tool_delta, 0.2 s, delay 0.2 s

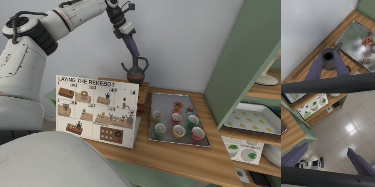R 436 182 -69, 21 97 15, 57 0 -82, 128. L -33 175 626, 36 88 30, 63 0 -78, 34. Base. Head 40 37. Camera 498, 0 60 80, 100 0 0

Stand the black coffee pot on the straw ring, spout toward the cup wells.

R500500500 L489501517500499501467
